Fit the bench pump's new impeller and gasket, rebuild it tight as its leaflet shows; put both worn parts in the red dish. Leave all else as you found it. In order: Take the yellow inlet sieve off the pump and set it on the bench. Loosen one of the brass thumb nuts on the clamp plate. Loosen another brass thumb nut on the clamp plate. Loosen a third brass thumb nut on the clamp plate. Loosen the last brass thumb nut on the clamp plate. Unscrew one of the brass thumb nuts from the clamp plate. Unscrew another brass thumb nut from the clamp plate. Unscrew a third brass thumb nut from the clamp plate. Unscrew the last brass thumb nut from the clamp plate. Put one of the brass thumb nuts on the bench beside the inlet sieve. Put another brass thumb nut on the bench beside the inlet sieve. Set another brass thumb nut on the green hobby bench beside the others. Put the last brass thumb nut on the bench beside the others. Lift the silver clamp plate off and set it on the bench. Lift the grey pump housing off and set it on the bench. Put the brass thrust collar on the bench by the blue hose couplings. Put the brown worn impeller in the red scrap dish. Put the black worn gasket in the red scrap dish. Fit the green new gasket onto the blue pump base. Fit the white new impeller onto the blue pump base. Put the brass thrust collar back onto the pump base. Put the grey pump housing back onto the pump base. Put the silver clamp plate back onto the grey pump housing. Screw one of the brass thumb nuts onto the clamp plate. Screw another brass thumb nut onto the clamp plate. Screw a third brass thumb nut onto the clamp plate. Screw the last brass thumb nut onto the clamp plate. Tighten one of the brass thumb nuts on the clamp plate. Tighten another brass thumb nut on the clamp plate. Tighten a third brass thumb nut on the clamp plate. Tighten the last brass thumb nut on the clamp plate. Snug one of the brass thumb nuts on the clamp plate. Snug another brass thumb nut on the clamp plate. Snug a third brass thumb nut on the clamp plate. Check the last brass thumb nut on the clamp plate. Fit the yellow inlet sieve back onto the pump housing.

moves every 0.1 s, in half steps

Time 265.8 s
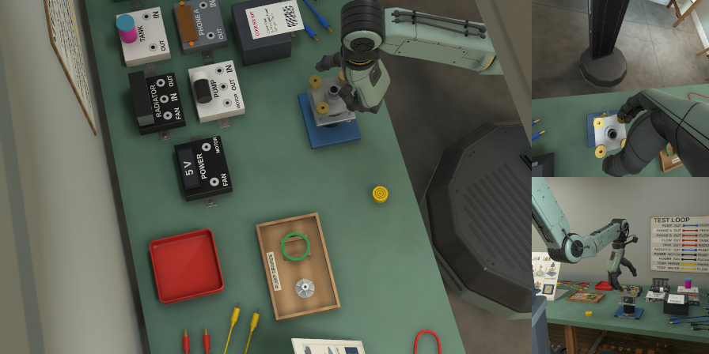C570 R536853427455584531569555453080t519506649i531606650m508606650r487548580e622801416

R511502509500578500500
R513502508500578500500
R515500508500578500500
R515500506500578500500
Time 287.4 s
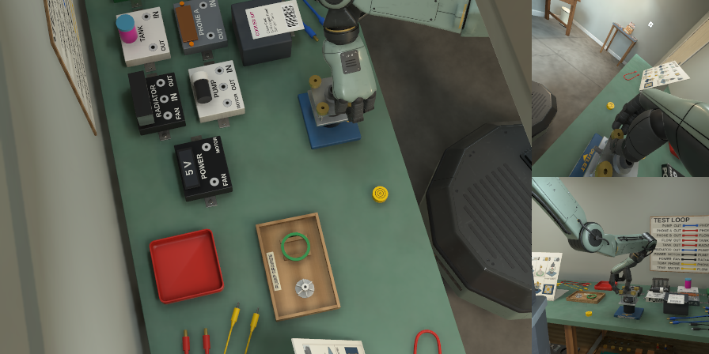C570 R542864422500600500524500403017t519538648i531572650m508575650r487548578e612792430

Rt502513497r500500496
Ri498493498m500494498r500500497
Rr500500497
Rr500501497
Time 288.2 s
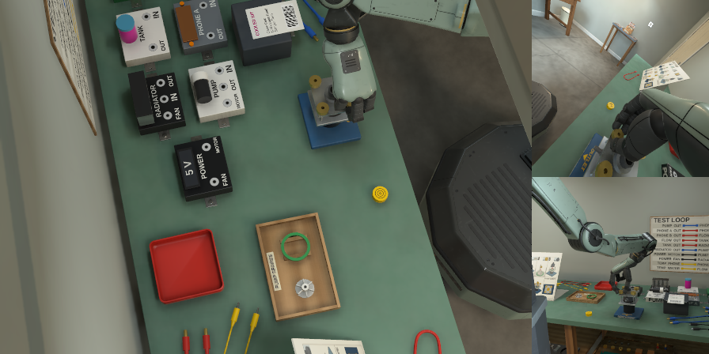C570 R542864422500600500524500403015t519539649i531572650m508574650r487550570e612792430

hold
hold
R500496500r500502499
R500494500
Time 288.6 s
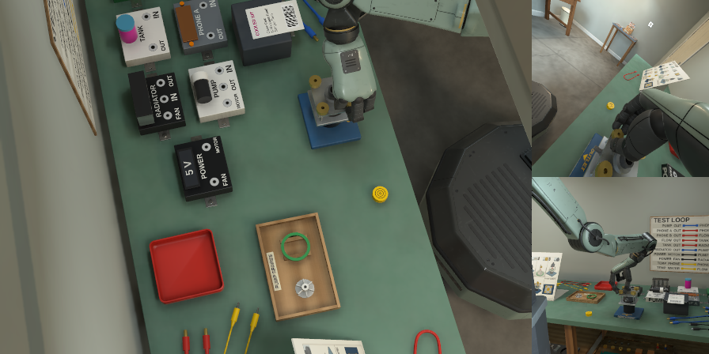C570 R542863422500600500524500403015t519539649i531572650m508574650r487551568e612792430

R500492500
R500490500
R500486500
R500482500
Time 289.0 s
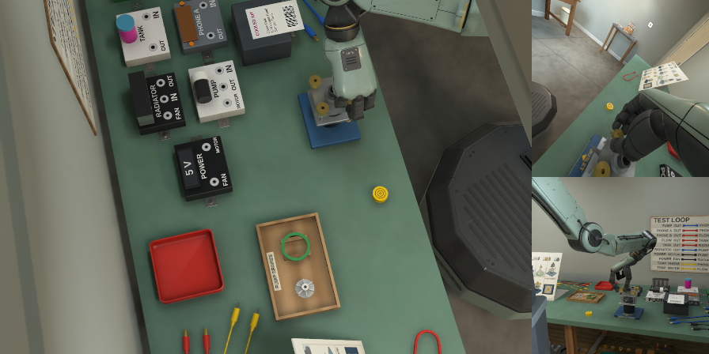C570 R542861422500600500524500403015t519539649i531572650m508574650r487552567e612793430

R500478500
R502476498
R502478498
R500488500
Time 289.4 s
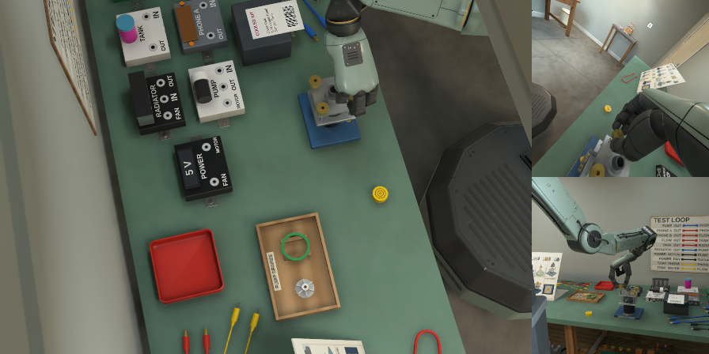C570 R542856422500600500524500403015t519539649i531572650m508574650r487552567e613793429

hold
hold
hold
hold
hold
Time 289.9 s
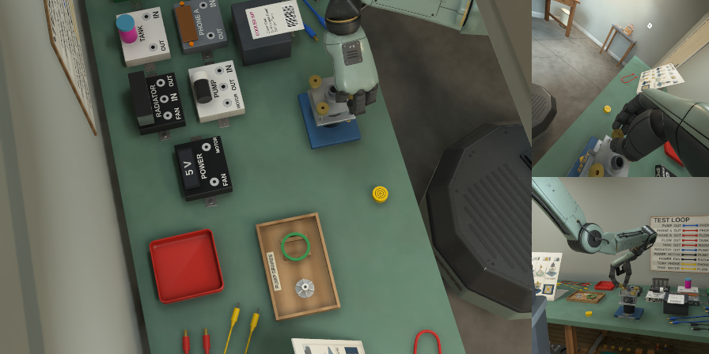C570 R542856422500600500524500403015t519539649i531572650m508574650r487552567e613793429

R485488488
R467480474
R449482452
R444492431
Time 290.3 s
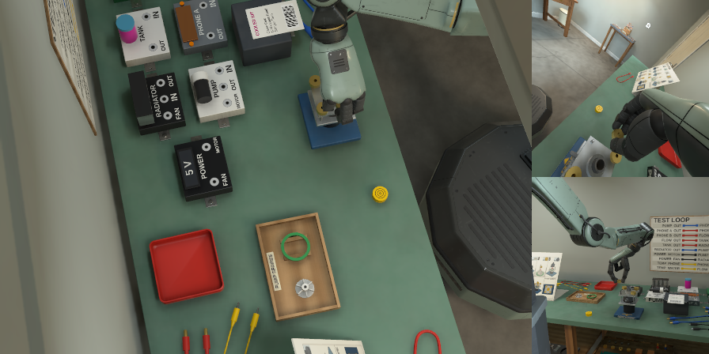C570 R534853414500600500524500403015t519539649i531572650m508574650r487552567e607789427

R469508420
R506528418
R544548437
R569560460
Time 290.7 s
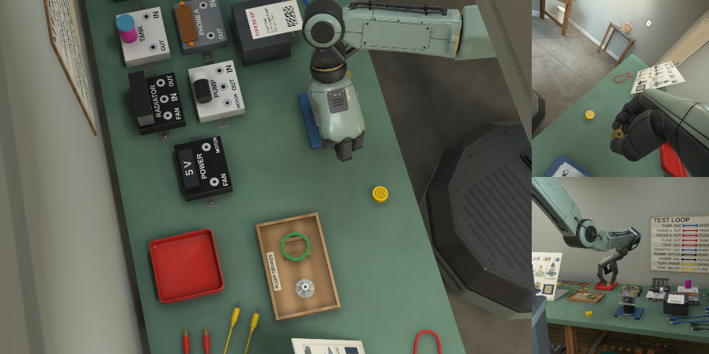C570 R535858400500600500524500403015t519539649i531572650m508574650r487552567e608790420

R573566478
R560566489
R539558496
R520546498
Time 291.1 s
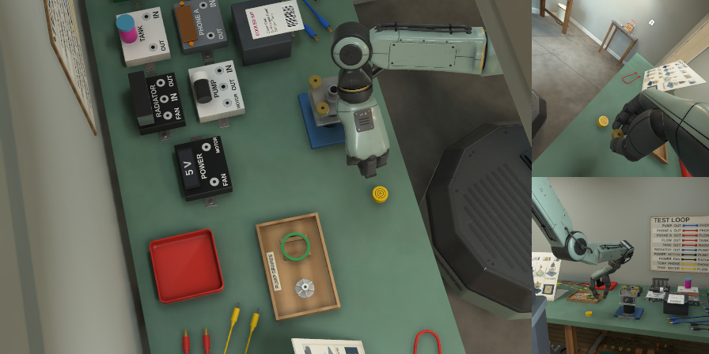C570 R549874397500600500524500403015t519539649i531572650m508574650r487552567e620799418

R510534499
R504528500
R500524502
R500524500
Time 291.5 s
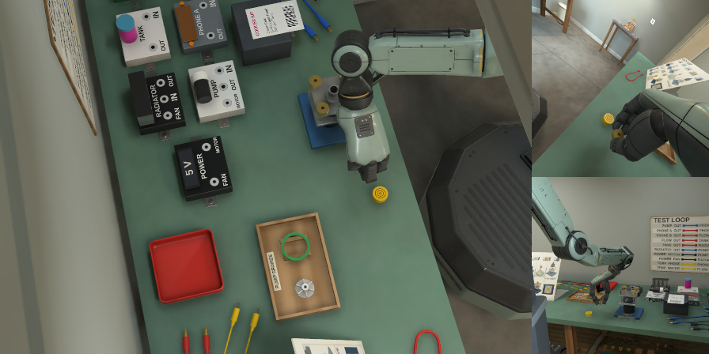C570 R549880397500600500524500403015t519539649i531572650m508574650r487552567e619799418

R500526500
R500526500
R500524500
R500524500
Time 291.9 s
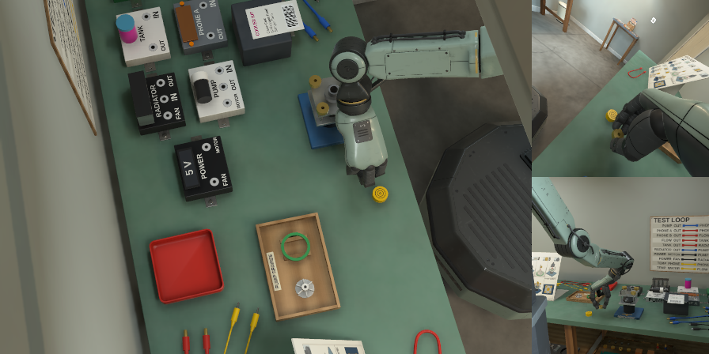C570 R549886397500600500524500403015t519539649i531572650m508574650r487552567e617797418

R500526500
R500526500
R500524500
R500522500
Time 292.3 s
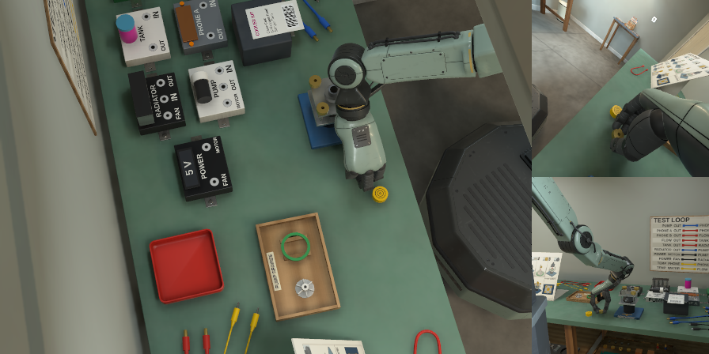C570 R549892397500600500524500403015t519539649i531572650m508574650r487552567e613795419

R500512500
hold
hold
hold
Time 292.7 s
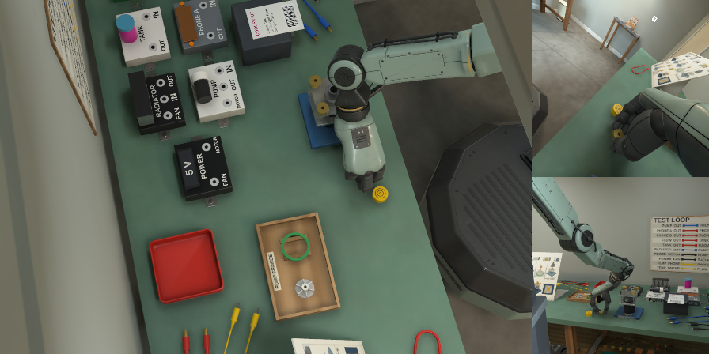C570 R549893397500600500524500403015t519539649i531572650m508574650r487552567e612794419

Rt501506499i500496499m500497499
Rt499500500i500499500m500499500
Rt500499500i500501500m500501500
hold
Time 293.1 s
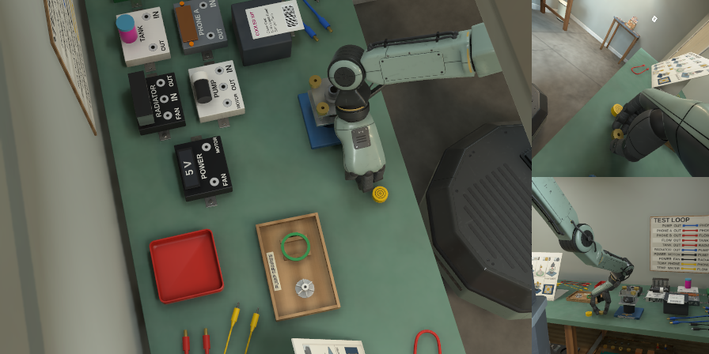C570 R549893397500600500524500403018t519537649i531573651m508575650r487552567e612794419

Rt501500500i500502500m500501500
Rt500499500m500502500
Rt500495500i499506500m500506500r500500501
Rt500494500i499507500m500506500r500498505
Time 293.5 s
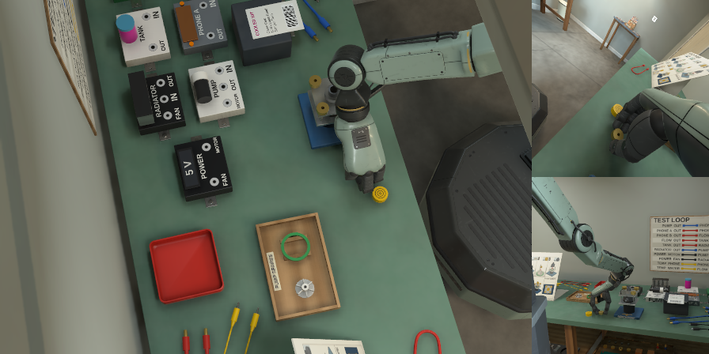C570 R549893397500600500524500403022t519535649i531576651m508578650r487552568e612794419

Rt500496500m500504500r500499506
Ri500502500m500501500r500499506
Rr500499506
Rr500498505
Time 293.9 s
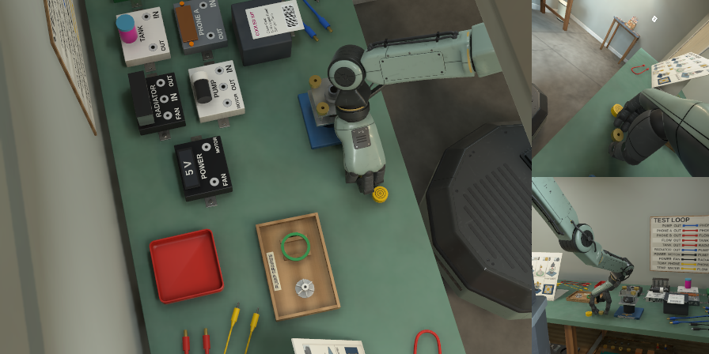C570 R549893397500600500524500403031t519531649i530581651m508581650r487550576e612794419

Rr500498504
hold
Rr500500502
Rr500500501
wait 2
R500480500
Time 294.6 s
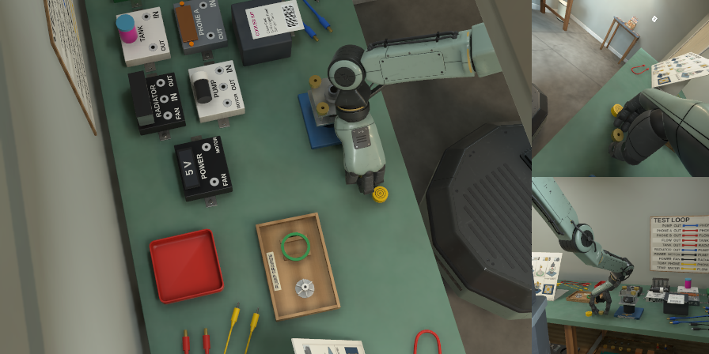C570 R549893397500600500524500403031t519531649i530581651m508581650r487548580e612794419

R500456500
R500444500
R502438500
R500436500
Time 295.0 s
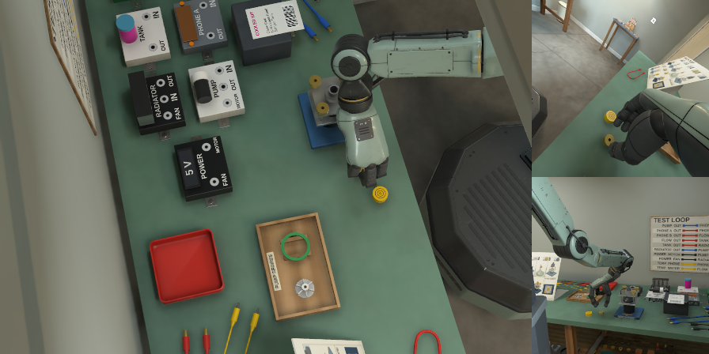C570 R550881397499600500524500403031t519531649i530581651m508581650r487548580e619799418

R496434504500504498500
R490426513500510498500
R483418526500516498500
R473418541500520498500
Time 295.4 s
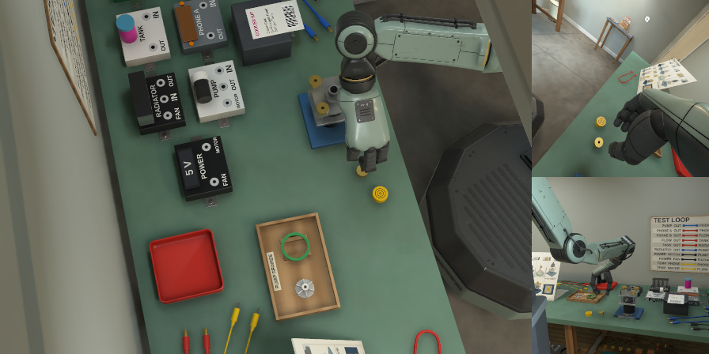C570 R547865400500600500517500401031t519531649i530581651m508581650r487548580e622801419

R461426556500522500500
R452440569500522500500
R447456576500522498500
R444472582500522498500
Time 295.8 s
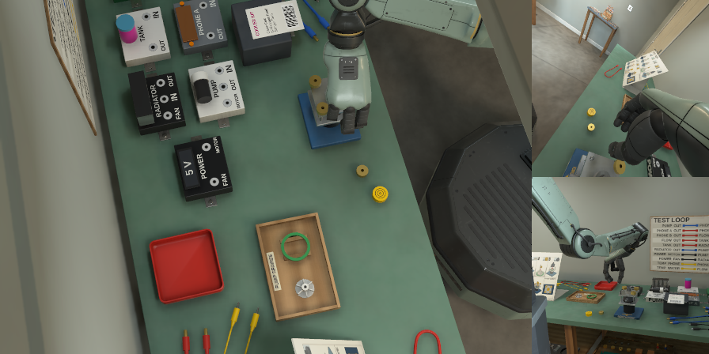C570 R538851414500600500500500400031t519531649i530581651m508581650r487548580e616796426

R444486582500522500500
R449502577500520502500
R456518565502518502500
R471526545502514500500
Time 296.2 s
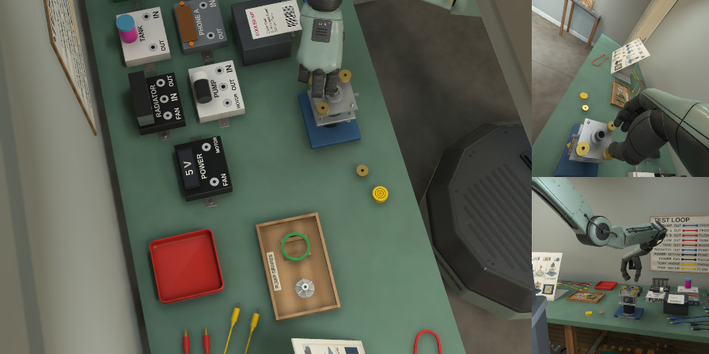C570 R526852431500600499485500401031t519531649i530581651m508581650r487548580e607786436

R483526522502508500500
R493516507502504502500
hold
hold
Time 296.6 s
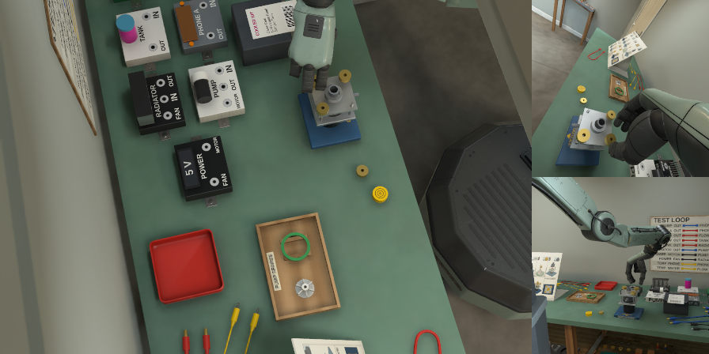C570 R524855434500600500481500402031t519531649i530581651m508581650r487548580e605784438

hold
hold
hold
hold
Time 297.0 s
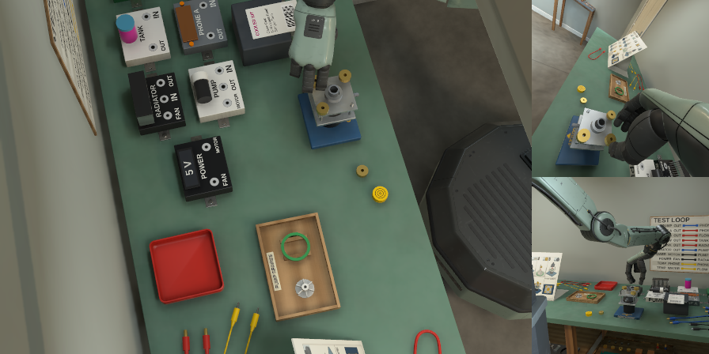C570 R524855434500600500481500402031t519531649i530581651m508581650r487548580e605784437

hold
R500520500
R500538500
R498538500
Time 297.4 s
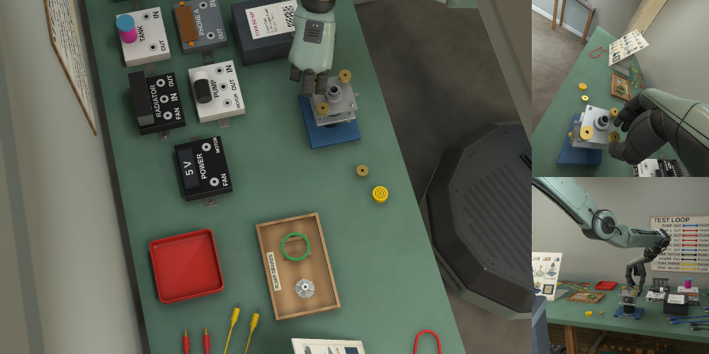C570 R524861434500600500481500402031t519531649i530581651m508581650r487548580e604783438

R498528502
R500514500
hold
hold
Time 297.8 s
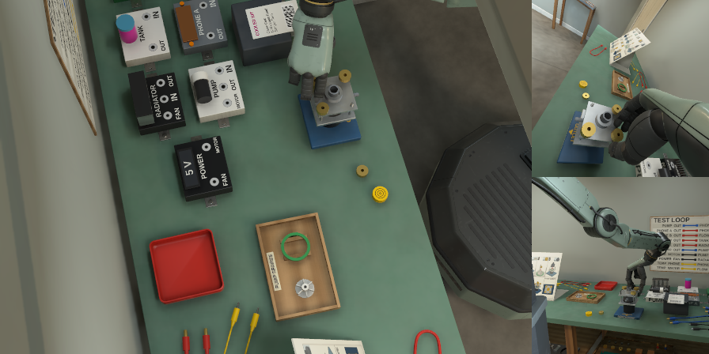C570 R524863434500600500481500402031t519531649i530581651m508581650r487548580e602781438

hold
Rt500503500i500496500m500498500
Rt500507500i500493500m500495500
Ri500493500m500495500
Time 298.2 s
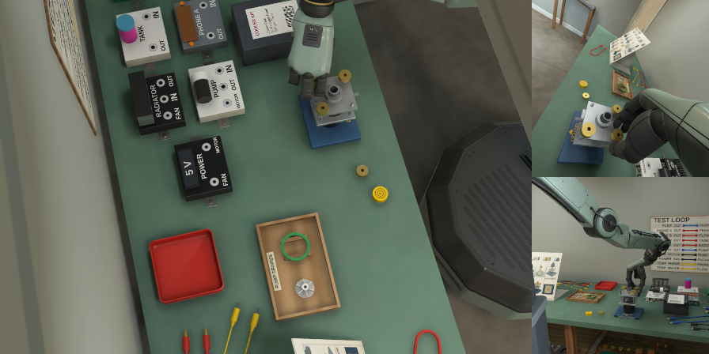C570 R524863434500600500481500402023t519535649i530576651m508578650r487548580e602781438

Rt500506500i500493500m500495500
Rt500501499i500495499m500495500
R500500500i500498499m500495500
Rm500494500
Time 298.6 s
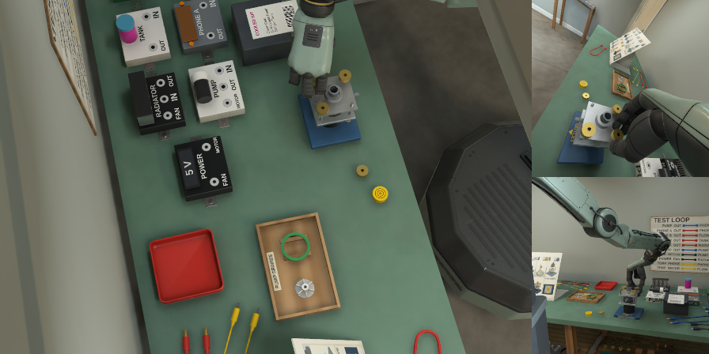C570 R524863434500600500481500402019t519536649i531573651m508574650r487548580e602781438

Rt501505499i500496499m500499499
Rt501510498i499493498m500498498r500500498
Rt501512497i499493498m499498498r500500496
Rm499496498
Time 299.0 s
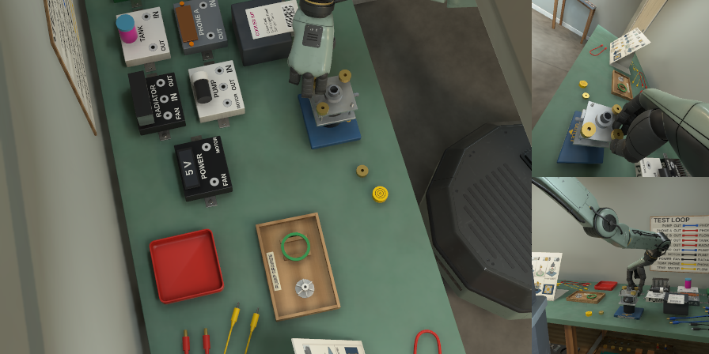C570 R524864434500600500481500402017t519537648i531572650m508573650r487549577e602781438

Rt501510498r500500496
Rr500500497
Rr500500497
Rr500501497
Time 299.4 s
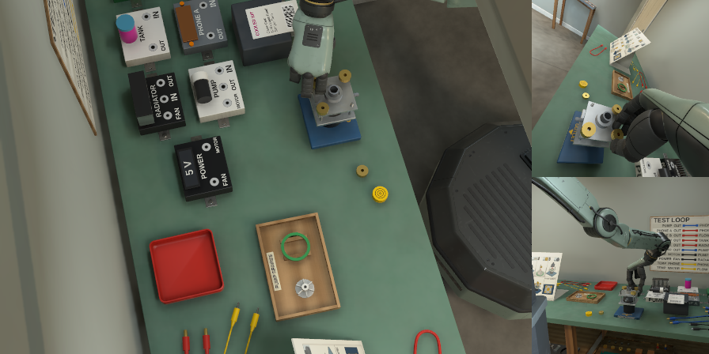C570 R524864434500600500481500402016t519537649i531572650m508573649r487549573e602781438

hold
Rr500501497
hold
Ri499493498r500501497
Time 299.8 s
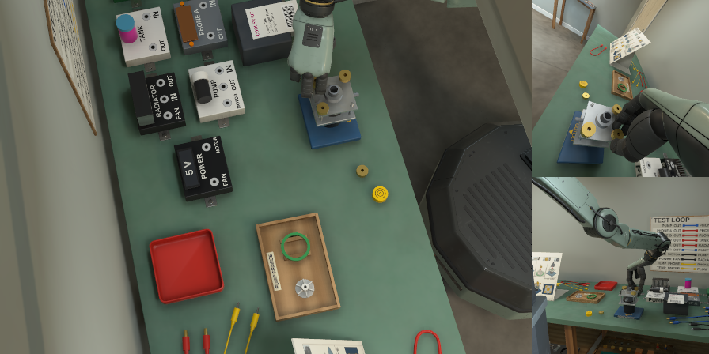C570 R524864434500600500481500402016t519537649i531572650m508573649r487550570e602781438

R500498500
R500496500
R500494500m500497499r500501499
R500492500
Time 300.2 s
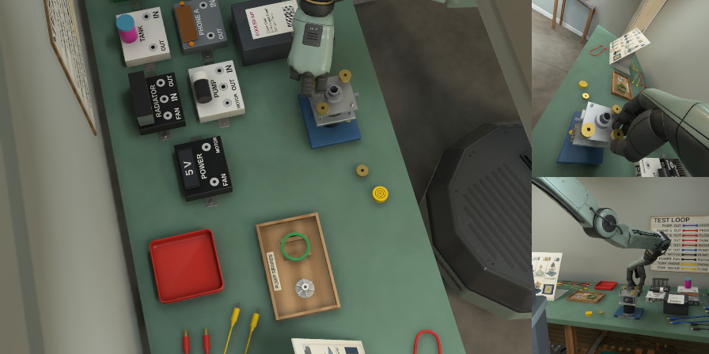C570 R524863434500600500481500402016t518537649i531572650m508573649r487551568e603782438

R500490500
R502486500
R502482500
R500478500
